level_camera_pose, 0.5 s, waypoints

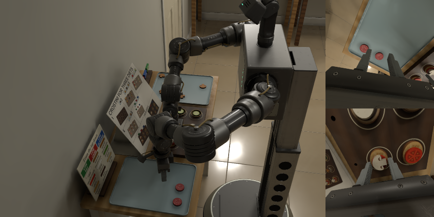R -22 1290 1279, 0 100 0, 98 0 -21, 42. L -62 1211 997, 0 100 0, -14 0 99, 42. Base. Camera 1346, -3 65 76, 100 5 0
R494823570500600500598500479042 L485803499500600500486500599042 B500500500

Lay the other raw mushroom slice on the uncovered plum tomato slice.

R494816577500600500599500487042 L485803499499600500487500599042
